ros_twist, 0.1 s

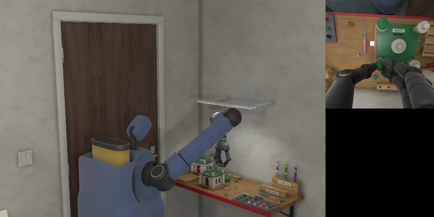R 801 -147 166, 1 0 -100, 6 100 0, 12, tips 0 -18 175, 15 17 177, -15 15 177. Base. Camera -1581 -1869 1049, 71 69 -16, 70 -72 -1

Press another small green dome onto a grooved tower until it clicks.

twist: {linear: {x: -0.001, y: 0.002, z: -0.042}, angular: {x: 0.00, y: 0.00, z: 0.00}}
gripper: {position: 0.000}
thumb: {thumb_x: 0.000, thumb_y: 0.000, thumb_z: 0.000}
index: {index_x: 0.000, index_y: 0.000, index_z: 0.000}
middle: {middle_x: 0.000, middle_y: 0.000, middle_z: 0.000}
cmd_vel: {linear: {x: 0.000, y: 0.000}, angular: {z: 0.00}}
